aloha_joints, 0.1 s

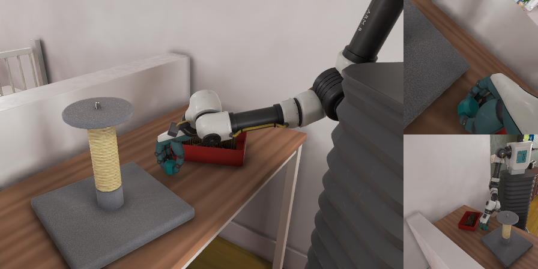R joints 2 14 77 -15 -53 51, 435 -399 40, 0 0 -100, 74 -68 0, 30, tips 16 26 124, 21 71 125, 4 71 125, -12 66 122, -28 68 109. Torso joints 437. Base. Camera 455 419 536, -12 -89 -44, -99 12 1
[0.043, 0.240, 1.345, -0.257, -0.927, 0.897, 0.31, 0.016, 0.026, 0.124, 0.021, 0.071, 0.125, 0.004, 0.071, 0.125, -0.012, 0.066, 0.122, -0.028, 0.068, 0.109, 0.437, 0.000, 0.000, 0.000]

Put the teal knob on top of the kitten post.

[0.043, 0.240, 1.344, -0.257, -0.927, 0.897, 0.16, 0.017, 0.042, 0.120, 0.021, 0.059, 0.122, 0.004, 0.065, 0.123, -0.013, 0.067, 0.122, -0.028, 0.068, 0.109, 0.437, 0.000, 0.000, 0.000]
